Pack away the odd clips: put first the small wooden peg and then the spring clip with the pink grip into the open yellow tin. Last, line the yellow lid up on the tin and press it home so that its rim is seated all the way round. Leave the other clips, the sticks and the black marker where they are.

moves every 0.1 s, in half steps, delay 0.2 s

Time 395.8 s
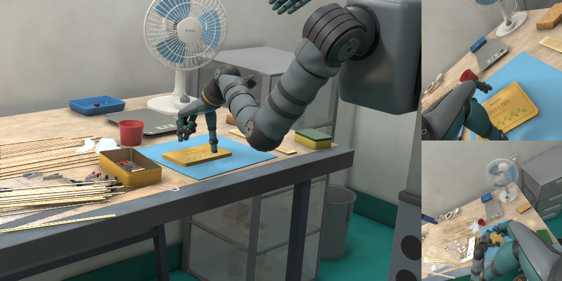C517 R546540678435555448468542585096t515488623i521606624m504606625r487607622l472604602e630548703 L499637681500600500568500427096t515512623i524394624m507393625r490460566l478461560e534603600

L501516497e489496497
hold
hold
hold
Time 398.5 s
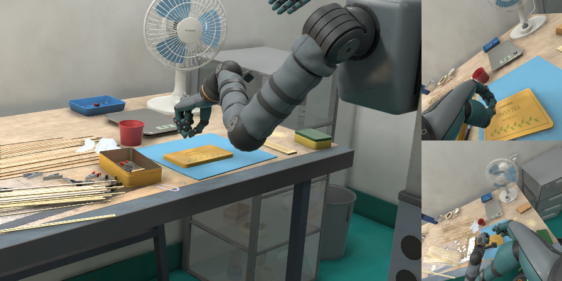C517 R546539678435555448468542585096t515488623i521606624m504606625r487607622l472604602e630548703 L495630676495599510578510439000t518447614i522440622m506439620r490459557l478459552e524601592

L499500498500500500500t499503503i501502501m500503501
Lt500496501i500505500m500505500
Lt500494500i500506500m500506500
Lt500495500i500506500
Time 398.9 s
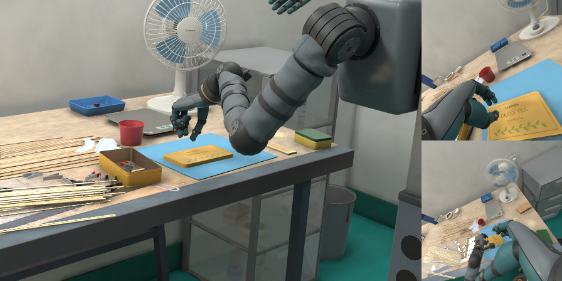C517 R546540678435555448468542585096t515488623i521606624m504606625r487607622l472604602e630548703 L493629675494599513581513443015t515465625i524437626m506433626r490460566l478461559e525602589

Lt500495500i500506500m500506500
Lt500499500i500503500m500505500
Lt500510500i500493500m500498500
Lt501513500i500487500m500490500
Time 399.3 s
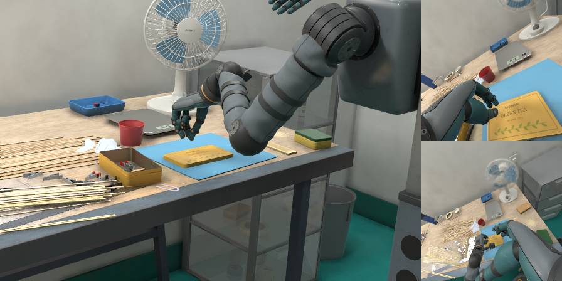C517 R546540678435555448468542585096t515488623i521606624m504606625r487607622l472604602e630548703 L493629675494599513581513443002t515459625i524444626m506440626r490460566l478461559e525603589

Lt500518500i500483500m500490499
Lt500518500i499483500m500488500
Lt500521500i499487500m500487500
Lt500521500i500483500m500481501
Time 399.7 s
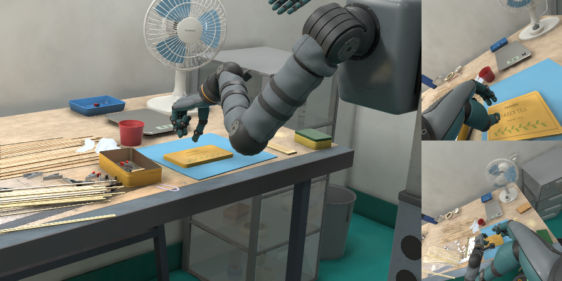C517 R546540678435555448468542585096t515488623i521606624m504606625r487607622l472604602e630548703 L493629675494599513581513443028t515474625i524430626m506432625r490460566l478461559e525603589

Lt500520500i500481500m500478500
Lt500518499i500479499m500478499
Lt500515498i500487499m500482499
Lt500510498
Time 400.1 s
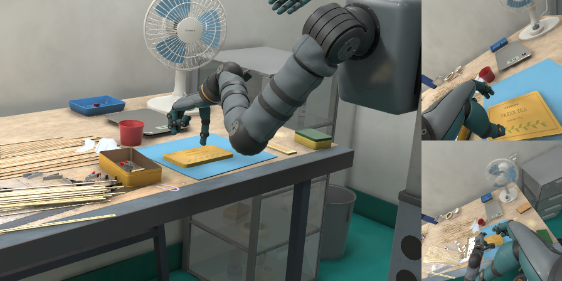C517 R546540678435555448468542585096t515488623i521606624m504606625r487607622l472604602e630548703 L493629675494599513581513443077t515500625i524407626m506408626r490460566l478461559e525603589

Li500497500m500495500
Li500497499
Li500497499
hold
